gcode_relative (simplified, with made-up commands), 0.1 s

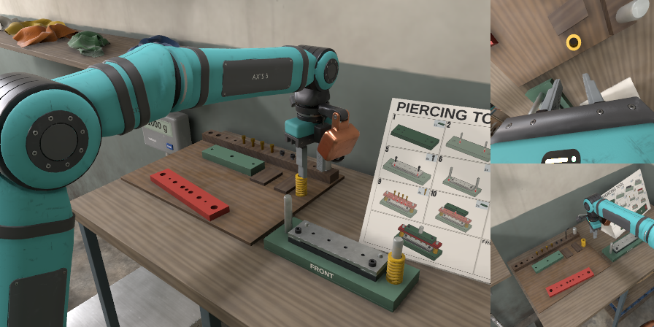R 742 -237 108, -1 0 -100, 83 -56 -1, 40. Base. Camera -111 -486 572, 80 39 -45, 40 -91 -6

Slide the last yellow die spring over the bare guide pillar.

G91 G1 X9.9 Y10.5 Z-3.1
